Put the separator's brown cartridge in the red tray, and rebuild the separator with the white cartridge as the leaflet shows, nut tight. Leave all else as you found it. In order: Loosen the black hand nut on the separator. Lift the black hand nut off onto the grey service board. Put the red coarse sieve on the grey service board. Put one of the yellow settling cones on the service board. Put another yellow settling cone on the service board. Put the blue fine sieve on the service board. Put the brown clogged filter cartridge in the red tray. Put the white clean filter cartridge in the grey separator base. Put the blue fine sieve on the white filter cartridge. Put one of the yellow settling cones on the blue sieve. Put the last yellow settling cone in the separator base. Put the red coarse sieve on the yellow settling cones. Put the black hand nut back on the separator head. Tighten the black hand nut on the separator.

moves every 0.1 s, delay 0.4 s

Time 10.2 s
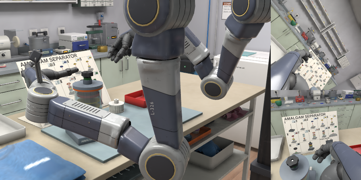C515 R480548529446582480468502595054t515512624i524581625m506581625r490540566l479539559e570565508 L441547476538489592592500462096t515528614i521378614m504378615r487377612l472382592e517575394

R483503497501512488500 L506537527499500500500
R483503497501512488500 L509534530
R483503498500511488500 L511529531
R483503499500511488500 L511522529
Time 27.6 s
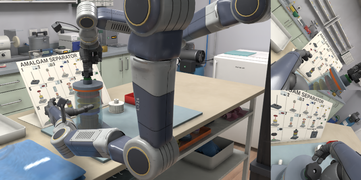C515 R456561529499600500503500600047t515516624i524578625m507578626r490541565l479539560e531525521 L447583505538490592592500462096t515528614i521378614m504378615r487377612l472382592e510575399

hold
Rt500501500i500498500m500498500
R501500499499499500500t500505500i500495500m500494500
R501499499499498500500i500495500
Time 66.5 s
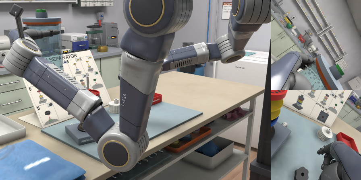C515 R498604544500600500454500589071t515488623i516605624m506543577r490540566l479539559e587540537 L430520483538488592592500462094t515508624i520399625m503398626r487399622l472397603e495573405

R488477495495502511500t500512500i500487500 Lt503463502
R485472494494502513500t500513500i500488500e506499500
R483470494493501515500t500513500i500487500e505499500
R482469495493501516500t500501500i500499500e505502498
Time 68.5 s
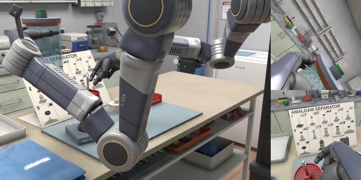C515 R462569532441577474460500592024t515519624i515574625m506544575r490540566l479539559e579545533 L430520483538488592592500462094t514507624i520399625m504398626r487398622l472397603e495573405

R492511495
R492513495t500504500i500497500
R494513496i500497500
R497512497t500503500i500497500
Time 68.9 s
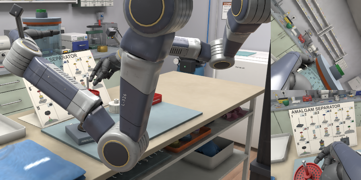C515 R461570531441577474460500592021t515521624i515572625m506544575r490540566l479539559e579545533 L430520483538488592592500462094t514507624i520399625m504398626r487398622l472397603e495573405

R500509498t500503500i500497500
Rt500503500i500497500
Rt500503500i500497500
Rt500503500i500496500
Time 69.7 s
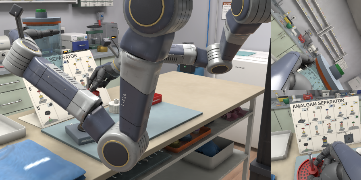C515 R457578530441577474460500592010t515529624i516566625m506544575r490540566l479539559e576549530 L430520483538488592592500462094t515507624i520399625m504398626r487398622l472397603e495573405

R501472499t501512497i501491497m500500497r500500497l500500497e496487510
R501459499t502515496i502487496e493482513
R503451501m500500497r500500497e493478514
R506449502t502514496i502488496m500500497r500500497l501501498e495476515
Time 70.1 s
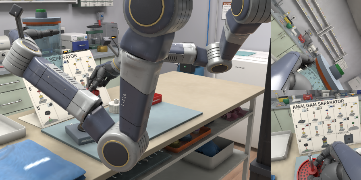C515 R457576530441577474460500592010t515529624i515564625m506544575r490540566l479539559e576548531 L430520483538488592592500462094t515507624i520399625m504398626r487398622l472397603e495573405

R516460510t501514496m500500497r500500497l501501498e508482512
R532480520m500500497l500501498e529493507
R542500526m500500497r500500497l500500498e544504500 Lt501463502r501506501
R543515526e547512492
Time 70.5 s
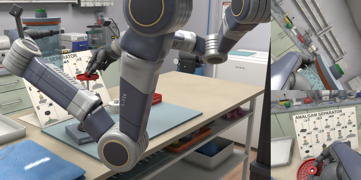C515 R458558530441577474460500592006t515531624i516561625m506544571r490540563l479540556e573541535 L430520483538488592592500462094t515507624i520399625m504398626r487398622l472397603e495573405

R538526524m500500497r500501497l500500498e543516486 L502498499
R533534521e538517482
R530539518m500500497l500501498e534516480
R529540518t502514496r499501499e530513480
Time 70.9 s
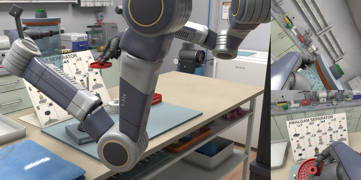C515 R469551537441577474460500592006t515531624i516561625m506544568r490540560l479541554e584537538 L430520483538488592592500462094t515507624i520399625m504398626r487398622l472397603e495573405

R529540518e527510481
R529539518m500501499r499502499e525506483
R530539518e522502486
R530540518e519498490
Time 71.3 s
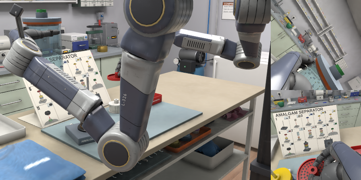C515 R485568548441577474460500592006t514531624i516561625m506544564r491541557l478541551e602544531 L430520483538488592592500462094t514507624i520399625m504398626r487398622l472397603e495573405

R529540518e516494495
R529540518e513489502
R525541515
R517543510
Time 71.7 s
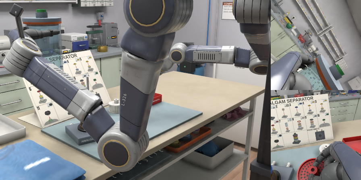C515 R498585557441577474460500592007t515531624i516562625m506545563r490542556l478542551e613547523 L430520483538489592592500462094t514507624i520399625m504398626r487398622l472397603e495573405

R509539505
R504530501
R501521499
R500515498
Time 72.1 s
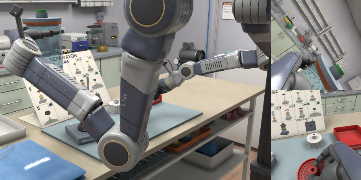C515 R509604564441576474460500592007t515532624i516562625m506545563r490542556l478541551e619544522 L430520483538488592592500462094t514507624i520399625m504398626r487398622l472397603e495573405

R501509499
hold
hold
hold
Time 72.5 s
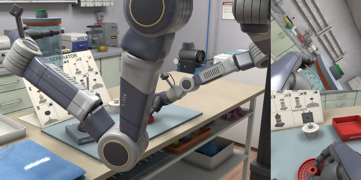C515 R510616565441577474460500592007t515532624i516562625m506545563r490542556l478541551e615542527 L430520484538489592592500462094t514507624i520399625m504398626r487398622l472397603e495573405

R501501500500500500500t501511497i501491497
Rt500504499i500497499 Lt503462502
Rt500499500i500501500
R501499498t500498500i500502500
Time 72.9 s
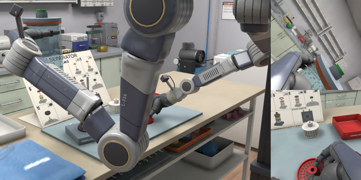C515 R510618565441577474460500592007t515531624i516561625m506545563r490542556l478541551e614541528 L430520483538488592592500462094t514507624i520399625m504398626r487398622l472397603e495573405

R500490498t500497500i500503500
R498478496t499496500i500504500
R492466492t500491500i500510500m500498503r500500503l500500503
R484459486t500492500m500498507r500499504l500499503e502517482
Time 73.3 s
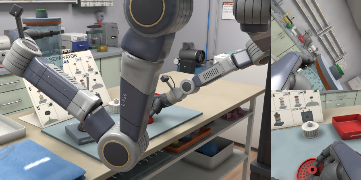C515 R510618565441576474460500592009t516530624i516563625m506545563r490542556l478541551e614540529 L430520483538488592592500462094t514507624i520399625m504398626r487398622l472397603e495573405

R475460479t500494500m500499509r500498507l501498506
R469464475r500499504l500499504
R466466473i499501501m500501504r500500504l500500503
R465466472m500500502r500500502l500500502e474513501
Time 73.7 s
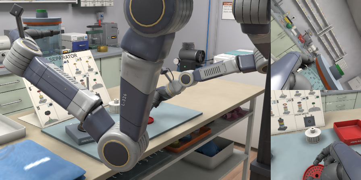C515 R508607563441576474460500592018t515524624i516570625m506544565r490542558l478541552e617546522 L430520484538489592592500462094t514507624i520399625m504398626r487398622l472397603e495573405

R465467472m500500502r500500502e472508506
R465467472r500500502e469504510
R465468471l501500501e465501512
R464471472r500499501e462498514
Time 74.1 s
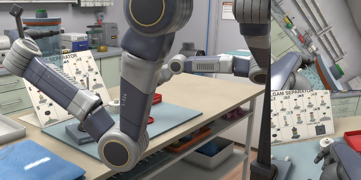C515 R494592553441577474460500592024t515520624i515574625m506544573r490541563l478540557e611554517 L430520483538488592592500462094t514507624i520399625m504398626r487398622l472397603e495573405

R461479474e459495514
R461489476l500499501e459494511
R469497482
R480500489
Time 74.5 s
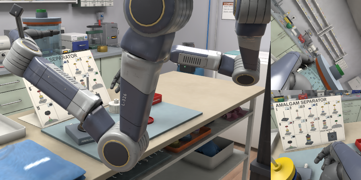C515 R478578541441577474460500592024t515519624i515575626m506543574r490541565l479540559e598557520 L430520483538488592592500462094t514507624i520399625m504398626r487398622l472397603e495573405

R491500495
hold
hold
hold
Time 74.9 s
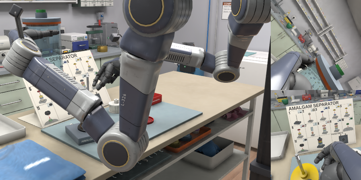C515 R463574532441577474460500592025t515519624i515575626m506543574r490540566l478539560e582555525 L430520483538488592592500462094t514507624i520399625m504398626r487398622l472397603e495573405

hold
hold
R497504497t500505500i500493500
R493509495 Lt504463502r500505501
